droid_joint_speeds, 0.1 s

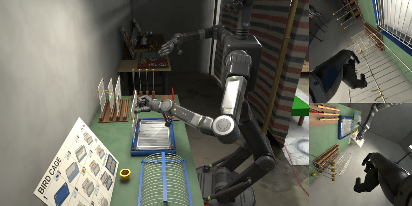R joints 114 75 -122 94 -9 46 16, 515 -299 344, 85 39 -35, -42 91 0, 28, tips 16 17 107, 16 77 108, 6 44 74, -10 40 66, -21 40 60. L joints 7 55 -25 114 5 -14 -37, 521 277 189, 95 24 -18, -25 97 1, 23, tips 16 -20 107, 17 -72 108, 6 -45 63, -10 -43 56, -22 -42 51. Torso joints 381. Base. Camera 131 1292 752, 23 -87 -44, -97 -25 -2

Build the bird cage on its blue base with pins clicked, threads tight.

[0.00, 0.00, 0.00, 0.00, 0.00, 0.00, 0.00, 0.70, 0.000, 0.000, 0.000, 0.000, 0.000, 0.000, 0.000, 0.000, 0.000, 0.000, 0.000, 0.000, 0.000, 0.000, 0.000, 0.00, 0.00, 0.00, 0.00, 0.00, 0.00, 0.00, 0.91, 0.000, 0.000, 0.000, 0.000, 0.000, 0.000, 0.000, 0.000, 0.000, 0.000, 0.000, 0.000, 0.000, 0.000, 0.000, 0.000, 0.000, 0.000, 0.00]
